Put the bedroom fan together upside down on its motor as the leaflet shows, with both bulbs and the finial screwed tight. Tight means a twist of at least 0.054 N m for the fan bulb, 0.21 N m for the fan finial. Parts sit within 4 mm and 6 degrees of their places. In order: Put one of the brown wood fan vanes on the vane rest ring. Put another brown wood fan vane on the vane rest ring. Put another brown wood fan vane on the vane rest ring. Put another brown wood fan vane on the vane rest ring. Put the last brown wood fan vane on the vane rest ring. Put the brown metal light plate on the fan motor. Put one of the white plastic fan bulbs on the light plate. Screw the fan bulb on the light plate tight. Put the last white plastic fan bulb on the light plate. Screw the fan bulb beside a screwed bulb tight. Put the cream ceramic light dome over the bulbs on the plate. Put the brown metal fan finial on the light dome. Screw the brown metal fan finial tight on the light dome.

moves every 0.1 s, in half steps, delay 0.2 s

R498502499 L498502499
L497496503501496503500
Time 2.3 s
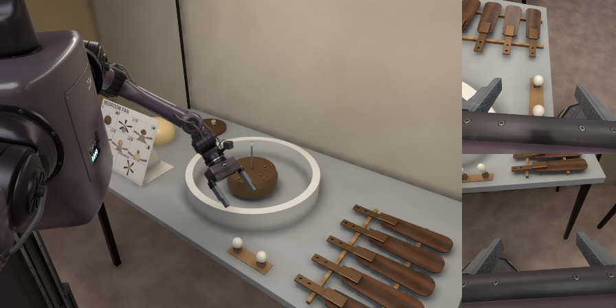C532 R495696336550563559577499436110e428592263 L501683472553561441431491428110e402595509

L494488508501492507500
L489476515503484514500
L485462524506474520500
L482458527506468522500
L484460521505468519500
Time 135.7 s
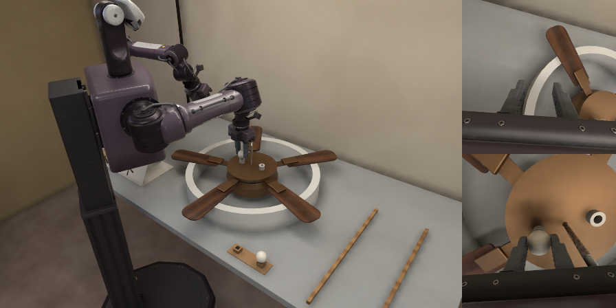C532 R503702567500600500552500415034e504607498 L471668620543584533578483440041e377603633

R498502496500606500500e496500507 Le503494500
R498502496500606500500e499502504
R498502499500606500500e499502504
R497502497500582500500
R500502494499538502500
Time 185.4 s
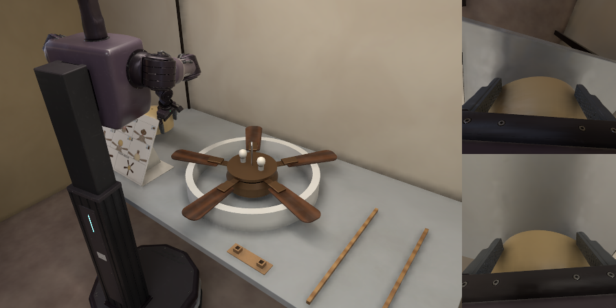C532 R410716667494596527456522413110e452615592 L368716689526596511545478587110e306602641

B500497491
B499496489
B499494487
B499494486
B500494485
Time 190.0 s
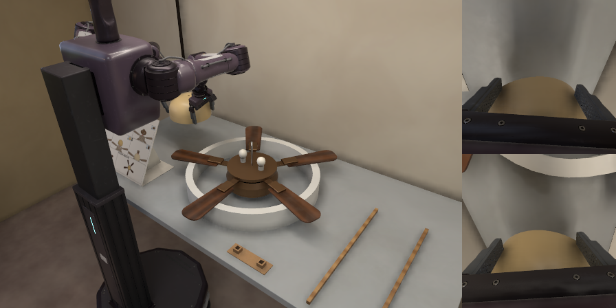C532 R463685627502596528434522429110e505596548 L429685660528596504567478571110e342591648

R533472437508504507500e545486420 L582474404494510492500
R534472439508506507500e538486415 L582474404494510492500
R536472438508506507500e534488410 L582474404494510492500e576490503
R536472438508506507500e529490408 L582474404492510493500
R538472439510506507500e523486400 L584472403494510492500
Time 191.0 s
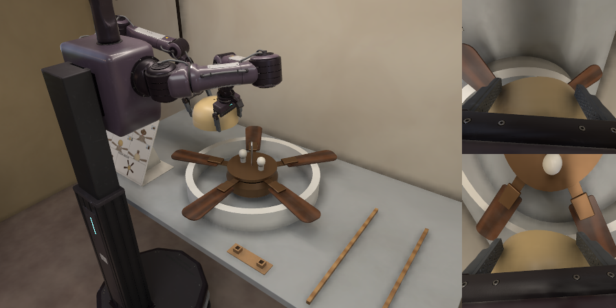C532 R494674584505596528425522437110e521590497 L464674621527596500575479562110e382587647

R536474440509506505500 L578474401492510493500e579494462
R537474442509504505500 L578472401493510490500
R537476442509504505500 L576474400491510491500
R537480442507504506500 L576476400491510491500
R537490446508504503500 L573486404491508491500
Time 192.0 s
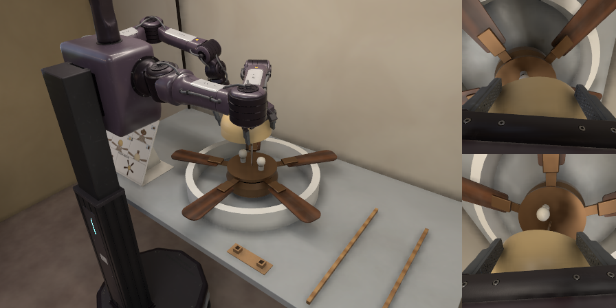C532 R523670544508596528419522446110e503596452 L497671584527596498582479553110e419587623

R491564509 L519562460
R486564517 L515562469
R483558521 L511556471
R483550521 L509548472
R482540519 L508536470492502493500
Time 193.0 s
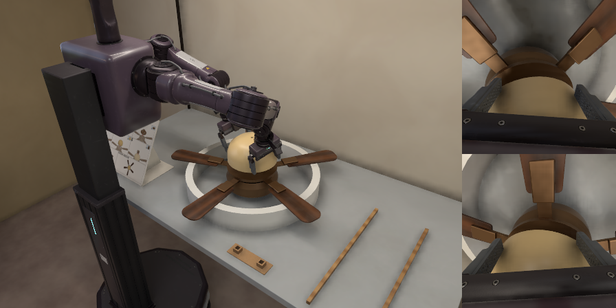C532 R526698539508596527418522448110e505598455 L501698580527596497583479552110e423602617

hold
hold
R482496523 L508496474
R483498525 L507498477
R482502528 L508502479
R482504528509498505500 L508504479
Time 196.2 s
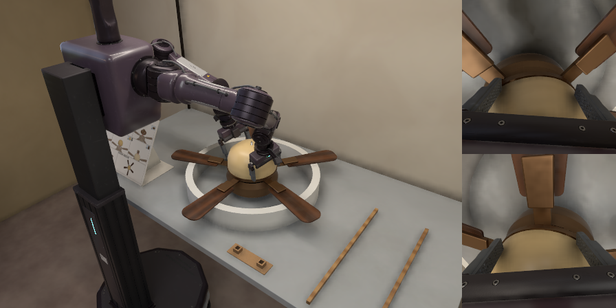C532 R526706541507595530418522448110e507599458 L501706581528596495583478552110e422606617

R510480478 L483478521
R511468480499500498500 L480466518501500497500
R514450483499502492500 L467454515502500495500
R520438482495502485500 L453448508503500492500e466462542
R522436481493504479500e470504472 L436450505505498487500e455458547
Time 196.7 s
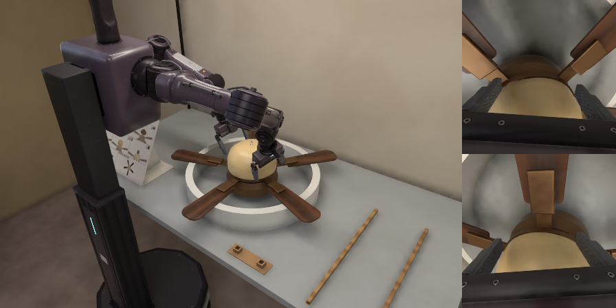C532 R529700536507595531418523447110e502597452 L497700585531595494582476552110e416601626

R524442485494504476500 L419458501508498483500
R521458488495504478500 L407466498509498481500
R515476489494502483500 L404472497509498481500
R508490494 L412480496508498483500
L426482496506498484500
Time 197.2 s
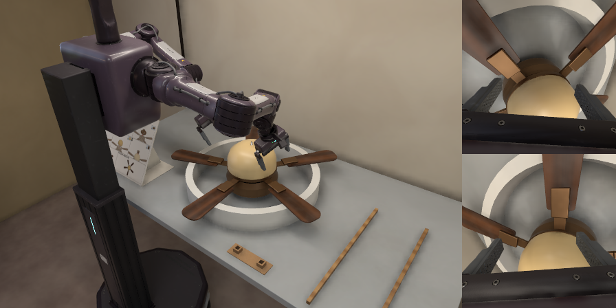C532 R535685532526593526422536449110e496598446 L476687585545589501577461551110e401593639

R500502500499502498500 L446488498506500489500e473486514
L464494499504500494500
R497502499500500500500 L482498499501500497500
hold
hold
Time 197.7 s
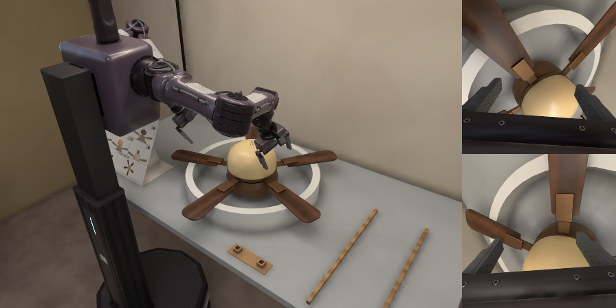C532 R536684532529593525423538449110e496597446 L461683584555584506571450550110e394592643

hold
hold
L496502500
R495500502 L495504502
R495500504 L495504502
hold
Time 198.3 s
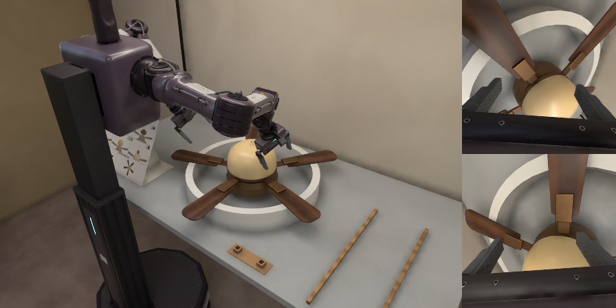C532 R536684532529593525423538449110e496597446 L461683584555584506571450550110e393592643

hold
hold
B500498498
B499491490
R497502499 B497479478
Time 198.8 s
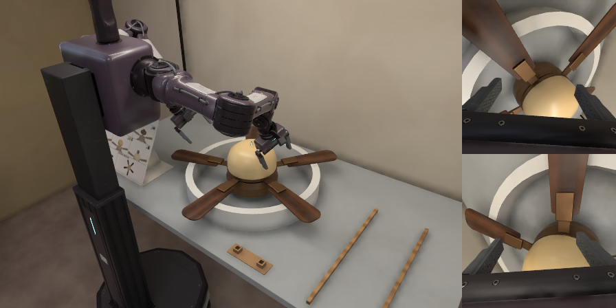C532 R536684532529593525423538449110e497597446 L461683584555584505571450550110e394592643

B494467466
B492459457
B492456454
L498500497 B493458456
B494465464
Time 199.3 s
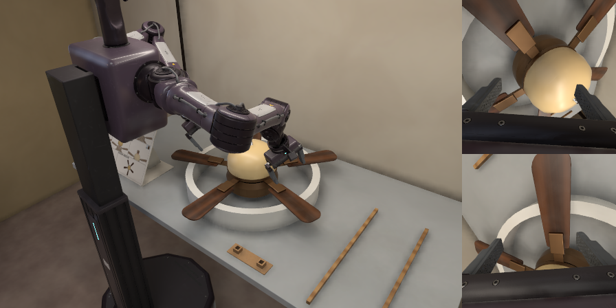C532 R547685497532593521416537460110e496597418 L479683560555584498577450540110e420592627

B496476475
B498490488
hold
hold
hold
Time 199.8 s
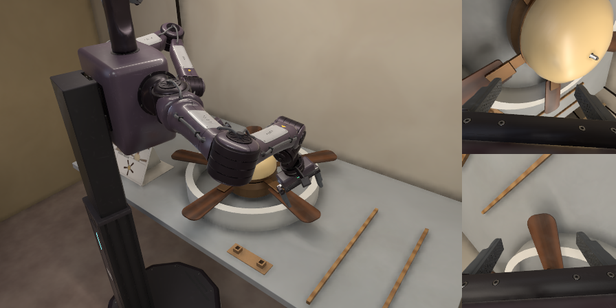C532 R551684477533593518414538467110e495597401 L489683544554584494580450533110e434591617

hold
hold
hold
hold
hold
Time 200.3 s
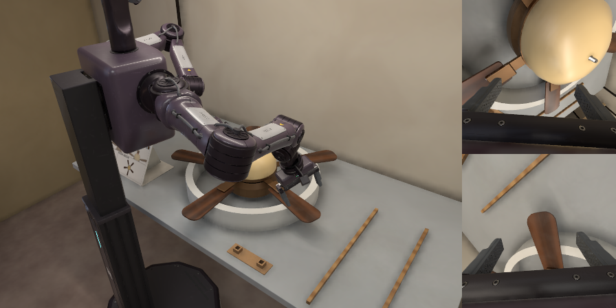C532 R551685476533593518413537467110e494597401 L489683544554584494580450533110e435592616

hold
L487510502498500501500
L475522503495498504460
L453536507492496506460
L434546512490496507460
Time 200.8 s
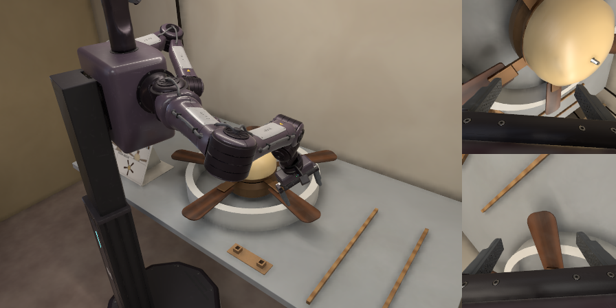C532 R551684477533593518414538466110e494597402 L486685545553584493581452535110e433593617

L418556516487496510500
L407560519487494512460e412548543
L399558518488494511470e373572544
L395554516490494510500e345576536
L390548517493496510500e336558517
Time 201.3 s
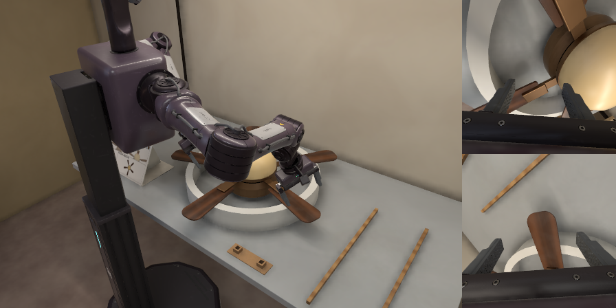C532 R551684477533593518414538466110e494597402 L464700549545588486583464544056e411606628

L390540517496496508500e333536500
L389534518498496507500e331516481
L387528519498496507500e343492467
L386524517500496507500e367470465
L387520519502496506500e395454466
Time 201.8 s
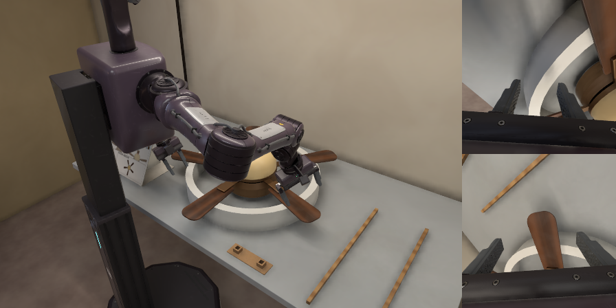C532 R551684477533593518414538467110e494597402 L433710553538591484583474549055e366615625

L386516520504496505500e413442467
L387514522504496505500
L385512523503496508500
L387510526504496509500
Re500502500 L387510529506494508500e477438482
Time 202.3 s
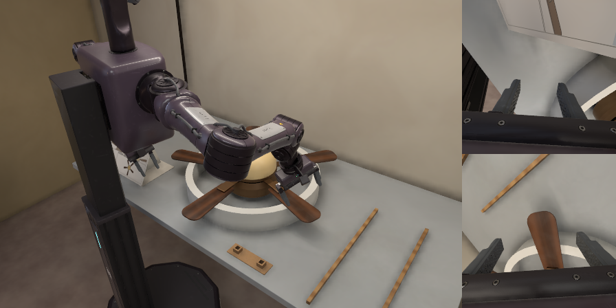C532 R551684477533593518414538467110e495597402 L402713559533594488582478552055e344600616

L386510535506494508500e486440488
L389510538504494509500
L392510543504492512500
L391510548504490512500
L396510555504490512500
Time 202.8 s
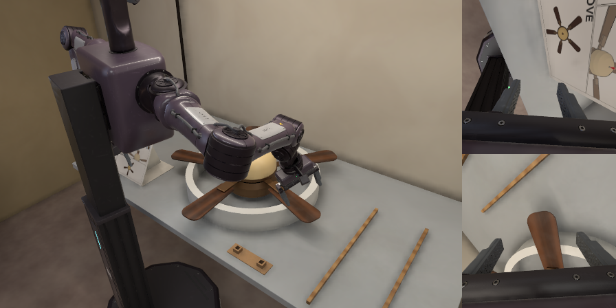C532 R551684477533593518414538467110e495598402 L371715569525597494581483556055e340586613

L400510560502488513500
L402510566502486513500
L404508569501486514500
L409506572501484514500
L414506579502482513500e493480488
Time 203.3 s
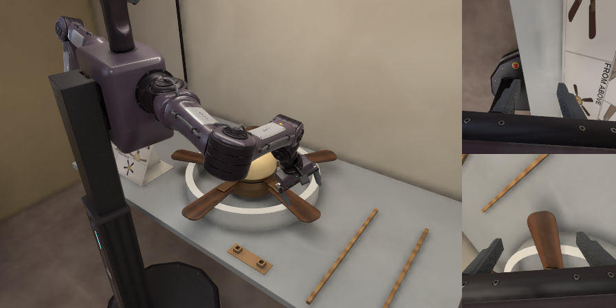C532 R551684477533593518414538466110e495598402 L343717586513599498575491565055e340578611

L417506579502482513500
L426504572501484512500
L441502561500486510500
L459502545500488507500
L474502529501492504500
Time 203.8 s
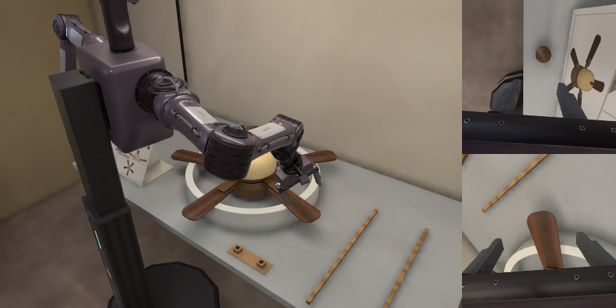C532 R551684477533593518414538466110e495597402 L322718606502600500564499576055e339576609

L487502512
hold
hold
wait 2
L500502497
L502502496
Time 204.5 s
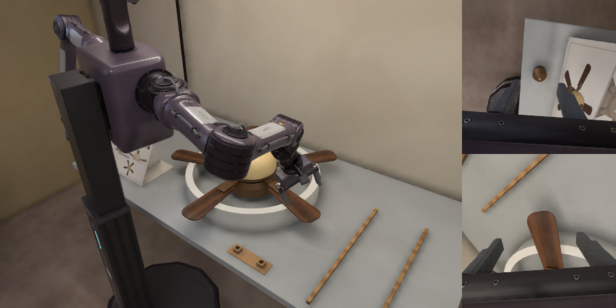C532 R551684477533593518414538466110e495597402 L319718611500600500562500579055e339576609

hold
hold
hold
L499512498
L502524499
L503534498
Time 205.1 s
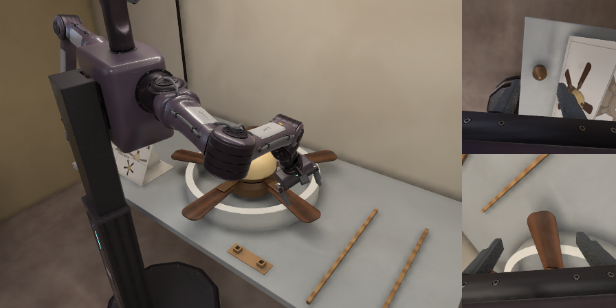C532 R551684477533593518414538466110e495597402 L319718610500600500562500579055e339577610

L502540499
L502546499
L502544499
L500538497
L499532498
